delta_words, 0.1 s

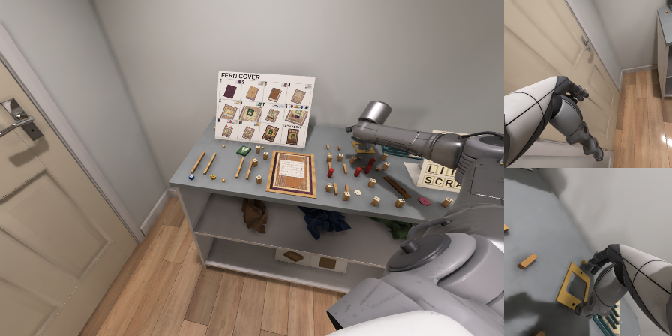R 501 506 745, 38 93 0, 17 -7 98, 72, tips 11 7 134, 25 95 136, 7 95 135, -11 43 71. L -616 234 0, 0 100 0, 48 0 -88, 104, tips 9 10 133, 25 -112 135, 7 -113 135, -11 -113 131. Base. Head -29 41. Camera 536, 0 66 75, 100 0 0

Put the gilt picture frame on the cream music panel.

R right 1 down 10 tipaway 0 close 1t500500500i500500500m500500500r500500500 L right 0 tipaway 0 B500500500
